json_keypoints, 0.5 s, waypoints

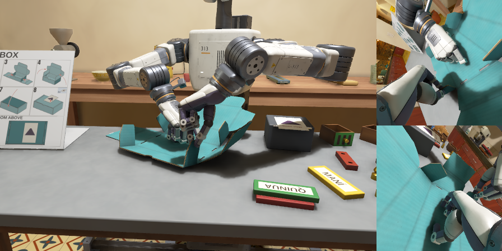R 550 94 -1, 0 -1 -100, 20 98 -1, 30, tips 15 15 107, 16 77 107, 6 43 74, -10 41 66, -21 39 59. L 652 183 67, 29 4 -96, 0 100 4, 0, tips 15 -39 124, 16 -52 126, 6 -45 62, -10 -42 56, -22 -41 51. Base. Camera 1151 444 287, -83 -46 -31, -49 87 1
{"right": {"points": [549.6, 95.0, 119.2, 544.9, 69.7, -0.6, 554.9, 118.4, -1.0], "thumb": [14.6, 15.4, 106.9], "index": [16.4, 76.7, 107.4], "middle": [6.2, 43.4, 74.3], "ring": [-9.6, 40.5, 65.9], "little": [-21.4, 39.1, 59.5]}, "left": {"points": [617.6, 178.5, 181.7, 652.0, 192.9, 67.1, 652.0, 172.9, 66.4], "thumb": [15.2, -39.4, 123.6], "index": [16.4, -52.2, 125.5], "middle": [6.4, -44.8, 62.3], "ring": [-10.3, -42.5, 55.9], "little": [-21.7, -41.4, 51.2]}, "base": [0.0, 0.0, 0.000]}

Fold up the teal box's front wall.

{"right": {"points": [553.4, 93.7, 97.9, 546.8, 62.6, -21.0, 557.7, 115.8, -23.1], "thumb": [15.4, 13.7, 106.8], "index": [15.3, 83.8, 111.4], "middle": [6.2, 43.5, 73.9], "ring": [-9.6, 40.6, 66.1], "little": [-21.2, 39.1, 59.5]}, "left": {"points": [559.4, 190.9, 161.9, 608.0, 192.4, 51.7, 606.2, 172.2, 52.5], "thumb": [18.1, -51.4, 119.3], "index": [19.1, -36.6, 118.7], "middle": [6.4, -44.8, 62.2], "ring": [-10.5, -42.9, 55.6], "little": [-21.0, -40.7, 51.6]}}
